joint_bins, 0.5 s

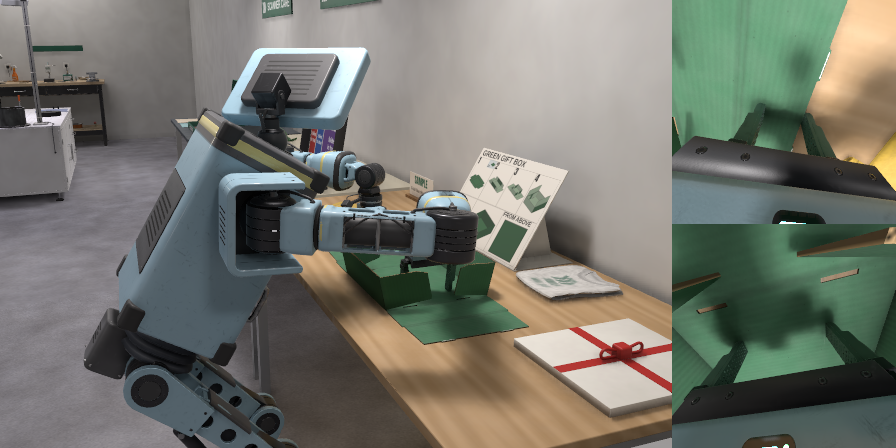R joints 118 28 -95 102 88 -77 -16, 492 -69 816, 0 14 -99, -100 0 0, 110. L joints 115 59 -90 108 88 -83 50, 490 298 818, 0 -6 -100, -2 100 -6, 52. Torso joints 340. Base. Camera -183 -1409 1404, 30 91 -27, 95 -32 -1

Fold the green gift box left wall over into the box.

130 128 129 129 129 127 128 255 144 128 122 130 137 124 130 116 125 128 128 128
